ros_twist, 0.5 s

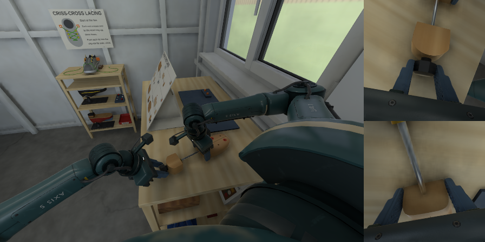R 330 -343 778, -2 -26 -96, 99 -14 1, 69. L 354 -171 786, -8 -63 -77, -99 14 -1, 34. Base. Head -39 39. Camera 96 -53 1230, 60 -49 -63, -63 -78 0

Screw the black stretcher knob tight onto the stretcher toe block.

right_twist: {linear: {x: 0.000, y: 0.000, z: 0.000}, angular: {x: 0.00, y: 0.00, z: 0.00}}
right_gripper: {position: 0.059}
left_twist: {linear: {x: 0.000, y: 0.002, z: 0.000}, angular: {x: 0.00, y: 0.00, z: 0.01}}
left_gripper: {position: 0.049}
cmd_vel: {linear: {x: 0.000, y: 0.000}, angular: {z: 0.000}}
head: {pan: 0.00, tilt: 0.00}
